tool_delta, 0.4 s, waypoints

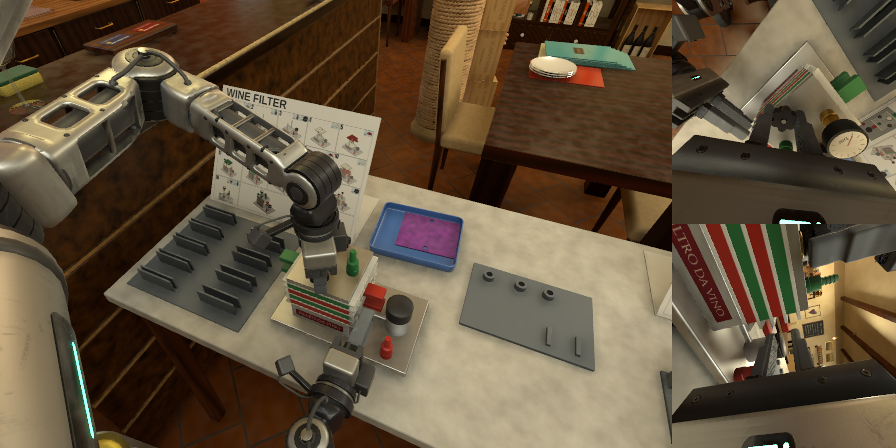R 44 566 346, 41 0 91, 0 -100 0, 21. L -35 511 397, 0 100 0, -15 0 99, 29. Base. Camera 662, -1 70 72, 100 1 0

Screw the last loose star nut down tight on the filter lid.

R500500500 L500500500500500557471 B500500500
